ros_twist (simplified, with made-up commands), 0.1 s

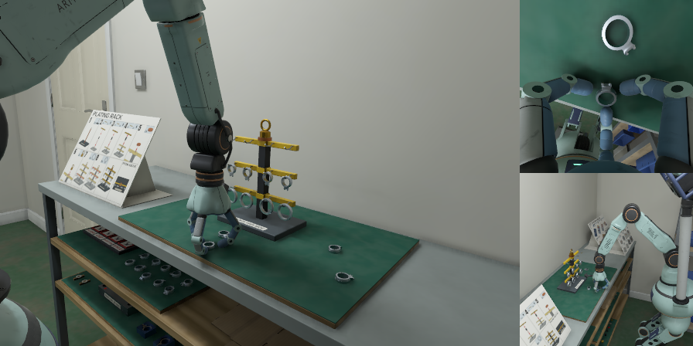R 422 93 12, -1 0 -100, -7 -100 1, 39, tips 0 -28 133, 24 14 133, -24 14 132. Base. Camera -63 -444 356, 75 62 -23, 64 -77 4

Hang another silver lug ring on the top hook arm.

twist: {linear: {x: 0.000, y: 0.000, z: 0.000}, angular: {x: 0.00, y: 0.00, z: 0.00}}
gripper: {position: 0.035}
thumb: {thumb_x: 0.000, thumb_y: 0.060, thumb_z: 0.000}
index: {index_x: -0.050, index_y: -0.025, index_z: -0.001}
middle: {middle_x: 0.055, middle_y: -0.026, middle_z: 0.006}
cmd_vel: {linear: {x: 0.000, y: 0.000}, angular: {z: 0.00}}
